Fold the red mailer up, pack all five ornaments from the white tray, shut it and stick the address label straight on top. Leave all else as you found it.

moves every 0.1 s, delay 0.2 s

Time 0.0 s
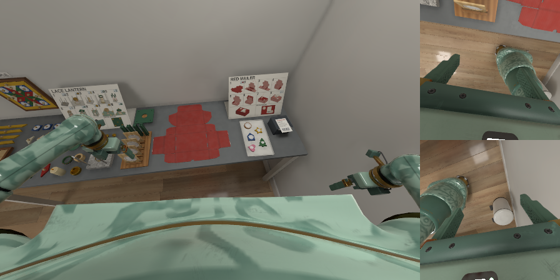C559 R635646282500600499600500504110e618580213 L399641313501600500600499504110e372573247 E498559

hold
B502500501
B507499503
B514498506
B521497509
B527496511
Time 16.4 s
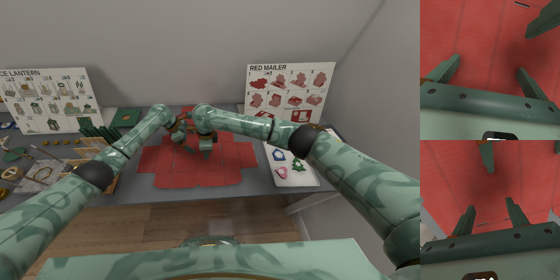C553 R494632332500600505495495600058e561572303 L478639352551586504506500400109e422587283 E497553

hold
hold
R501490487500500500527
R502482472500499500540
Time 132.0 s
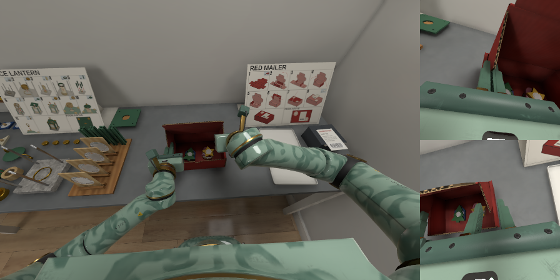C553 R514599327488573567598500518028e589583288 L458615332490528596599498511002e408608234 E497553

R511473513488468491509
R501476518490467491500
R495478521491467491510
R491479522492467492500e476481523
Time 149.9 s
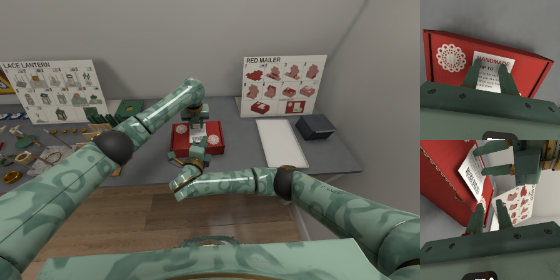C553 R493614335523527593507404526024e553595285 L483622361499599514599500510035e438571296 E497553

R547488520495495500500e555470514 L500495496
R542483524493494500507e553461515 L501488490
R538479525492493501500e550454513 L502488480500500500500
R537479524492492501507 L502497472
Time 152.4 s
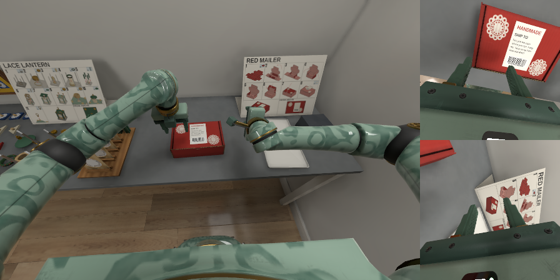C553 R536600356502546589501411546050e605560292 L462604340499599515599499510079e411571290 E497553

L460484498
L484494499
L498499500
hold
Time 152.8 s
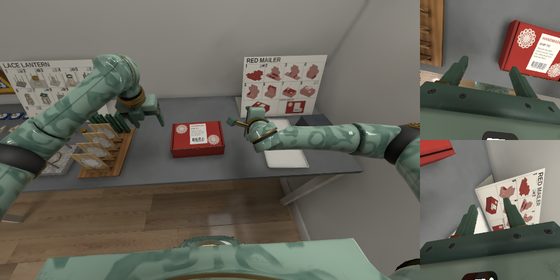C553 R536600356502546589501411546050e605560292 L442596339499599514600500510080e395566284 E497553

hold
hold
hold
hold
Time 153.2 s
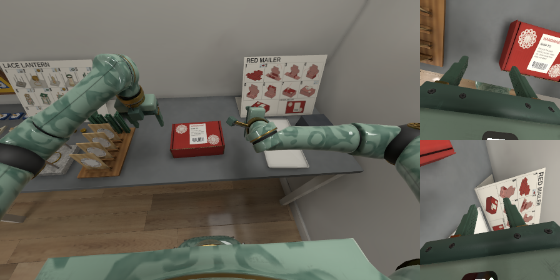C553 R536600356502546589501411546050e605560292 L442596340499599514600500510080e394565284 E497553

hold
hold
hold
hold
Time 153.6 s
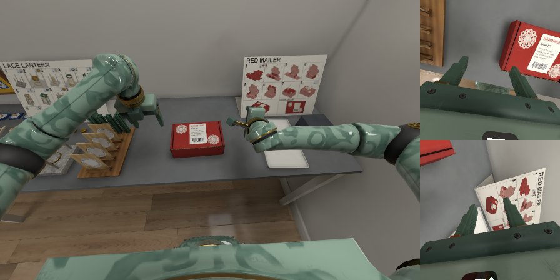C553 R536600356502546589501411546050e604560292 L442596340498599514600500510080e394565284 E497553

hold
hold
hold
hold
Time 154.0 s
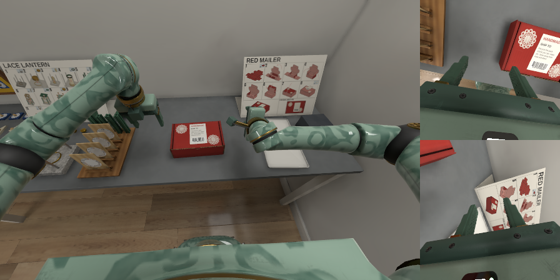C553 R536600356502546589501411546050e604560292 L442596340498599514600500510080e394565284 E497553

done
